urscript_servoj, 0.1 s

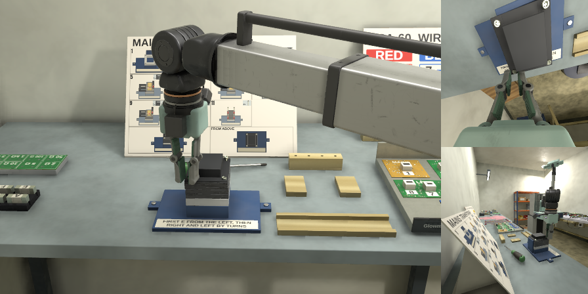R joints 38 92 166 166 0 -92 67, 678 -483 103, 0 0 -100, -97 26 0, 13. Torso joints 608. Base. Camera 566 285 505, 6 -91 -41, -100 -6 -2
servoj([0.6549, 1.6119, 0.166, 0.166, -0.0038, -1.6106, 1.1767])
rq_move(221)
set_torso([0.608])
set_base([0.000, 0.000, 0.0000])

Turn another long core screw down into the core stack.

servoj([0.6556, 1.6117, 0.166, 0.166, -0.0037, -1.6104, 1.1334])
rq_move(255)
